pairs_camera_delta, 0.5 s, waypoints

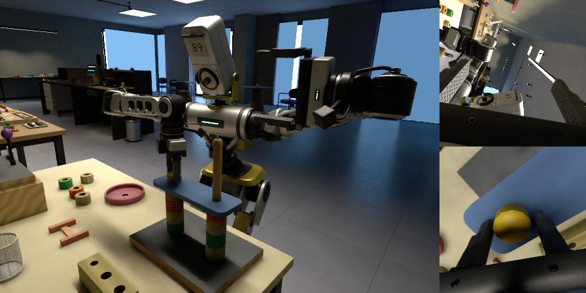R -139 88 811, -3 96 27, 43 26 -87, 56. L 80 -112 511, -86 -18 48, -3 -92 -40, 110. Base. Camera 533, 2 -96 -28

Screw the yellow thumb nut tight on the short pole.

R: position x=+1 y=+0 z=+0 rotation rx=+2.0 ry=-60.9 rz=-17.4 | L: position x=+0 y=+0 z=+0 | base forward=+0 left=+0 turn_left=+0.0
